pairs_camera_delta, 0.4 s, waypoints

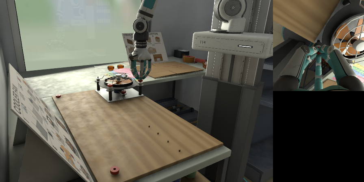R 19 -76 1121, -1 94 34, -13 -33 93, 13, tips 0 -14 147, 13 -5 146, 9 12 147, -9 12 146, -14 -4 146. Base. Camera 1243, 1 -94 -33

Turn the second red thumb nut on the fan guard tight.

position x=+1 y=+0 z=+0 rotation rx=+0.1 ry=-47.1 rz=-16.4 grip=+1 thumb thumb_x=+0 thumb_y=+0 thumb_z=+0 index index_x=+0 index_y=+0 index_z=+1 middle middle_x=+0 middle_y=+0 middle_z=+0 ring ring_x=+0 ring_y=+1 ring_z=+1 little little_x=+0 little_y=+0 little_z=+0
